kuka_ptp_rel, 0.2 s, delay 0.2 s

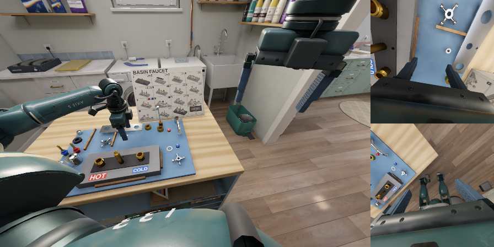R joints 128 25 -94 95 -55 99 -108, 387 -66 358, 0 0 -100, 0 -100 0, 110. L joints 58 76 -59 105 -99 94 -33, 404 418 92, -2 4 -100, 87 50 0, 72. Torso joints 417. Base. Camera 109 28 493, 71 25 -66, 33 -94 0

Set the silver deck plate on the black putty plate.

R: PTP_REL {A1 -0.01, A2 0.05, A3 -0.01, A4 0.08, A5 -0.01, A6 -0.03, A7 0.01}
L: PTP_REL {A1 1.18, A2 -3.70, A3 -0.24, A4 -10.99, A5 -2.51, A6 0.02, A7 -8.06}
